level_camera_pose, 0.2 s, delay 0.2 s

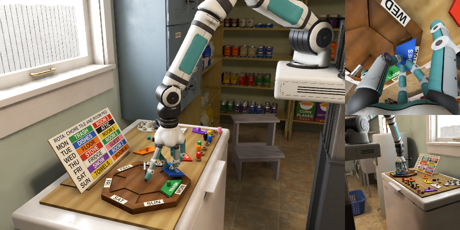R -15 502 931, 0 100 0, 91 0 -42, 8, tips 0 -12 146, 90 -29 145, 8 11 147, -7 9 147, -98 -32 142. Base. Camera 568, 0 32 95, 100 1 0
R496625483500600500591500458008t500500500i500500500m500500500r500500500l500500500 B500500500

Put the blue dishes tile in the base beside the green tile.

R496626483500600500590500457000t500510494m494492495r507491494l498499498
